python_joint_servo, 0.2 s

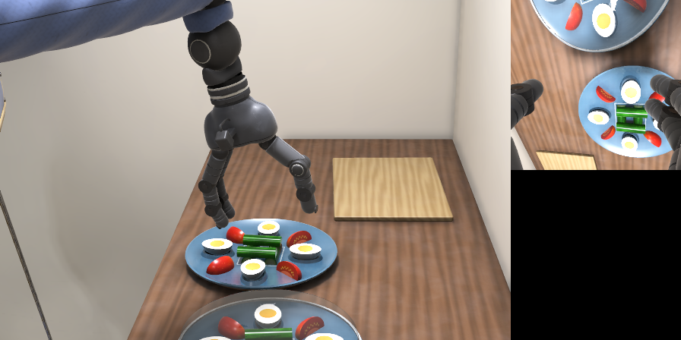R joints 113 80 -111 126 -83 -8 -14, 601 -527 1021, 24 -7 -97, -83 50 -24, 119, tips 0 -72 177, 15 70 178, -15 71 178. Torso joints 730. Base. Camera 368 -1653 1529, 18 91 -36, 98 -20 -3
arm.servo_j([1.979, 1.395, -1.936, 2.198, -1.442, -0.143, -0.249])
arm.gripper.move(0.119)
arm.move_thumb(0.000, -0.072, 0.177)
arm.move_index(0.015, 0.070, 0.178)
arm.move_middle(-0.015, 0.071, 0.178)
torso.move(0.730)
base.move(0.000, 0.000, 0.000)

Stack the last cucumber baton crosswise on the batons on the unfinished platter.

arm.servo_j([2.077, 1.401, -2.040, 2.196, -1.469, -0.192, -0.263])
arm.gripper.move(0.120)
arm.move_index(0.015, 0.071, 0.178)
